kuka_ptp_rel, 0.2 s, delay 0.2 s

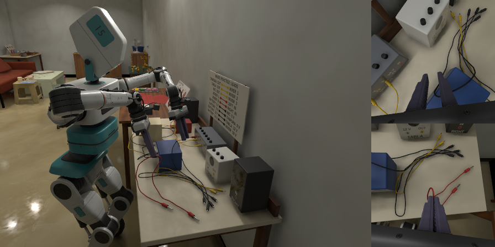R joints 128 48 -116 130 91 -74 68, 415 -187 193, 34 -2 -94, 17 -98 8, 2. L joints 109 29 -106 101 90 -67 50, 527 73 166, 32 -13 -94, -38 -93 0, 23. Torso joints 322. Base. Camera 661 -1071 696, -11 93 -36, 99 13 4

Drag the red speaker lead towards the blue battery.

R: PTP_REL {A1 -5.51, A2 -6.12, A3 -0.97, A4 -0.03, A5 -2.21, A6 1.37, A7 6.34}
R: GRIP(0.0)
